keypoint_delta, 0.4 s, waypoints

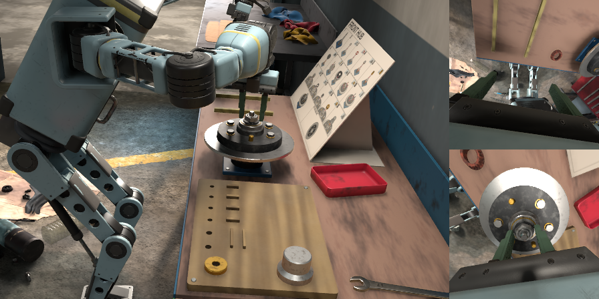R 109 522 1261, 0 100 0, 98 0 -21, 42. L 57 444 1700, -24 93 -28, 6 -27 -96, 110. Base. Camera 654, 3 45 89, 100 -7 0

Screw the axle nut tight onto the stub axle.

R500500500498500488501500512 B500500500
